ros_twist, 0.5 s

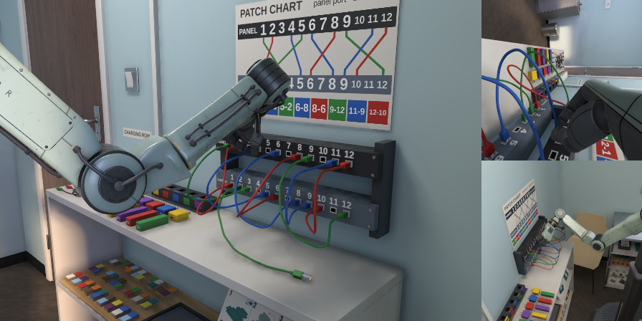R 259 651 233, 2 75 -66, -100 3 1, 0, tips 22 43 148, 22 65 150, 8 52 78, -14 50 69. Base. Camera 698 -254 411, -45 87 -20, 89 46 0

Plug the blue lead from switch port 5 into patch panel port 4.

twist: {linear: {x: 0.003, y: -0.005, z: 0.015}, angular: {x: 0.00, y: 0.00, z: 0.00}}
gripper: {position: 0.000}
thumb: {thumb_x: 0.000, thumb_y: 0.000, thumb_z: 0.000}
index: {index_x: 0.000, index_y: 0.000, index_z: 0.000}
middle: {middle_x: 0.000, middle_y: 0.005, middle_z: -0.002}
ring: {ring_x: 0.000, ring_y: 0.002, ring_z: -0.002}
cmd_vel: {linear: {x: 0.000, y: 0.000}, angular: {z: 0.000}}
